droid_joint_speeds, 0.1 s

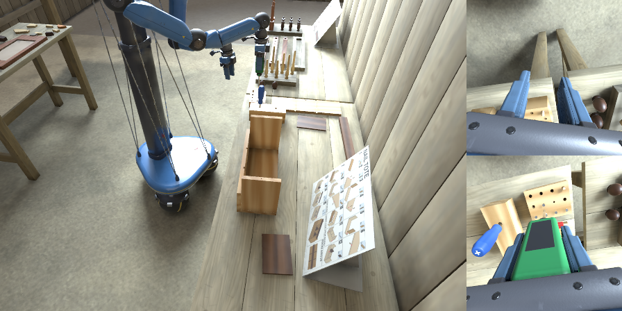R joints -44 49 57 0 -106 25, 521 215 242, 0 1 -100, -34 94 0, 46. L joints 5 -20 130 0 -103 -5, 327 238 120, 12 1 -99, 1 100 1, 40. Torso joints 717. Base. Camera 1114 -1119 993, -35 63 -69, 87 49 -1

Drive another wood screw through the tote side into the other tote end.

[0.00, -0.06, -0.30, 0.00, 0.35, 0.00, 0.61, 0.00, 0.00, 0.00, 0.00, 0.00, 0.00, 0.58, 0.001, 0.000, 0.000, 0.00]
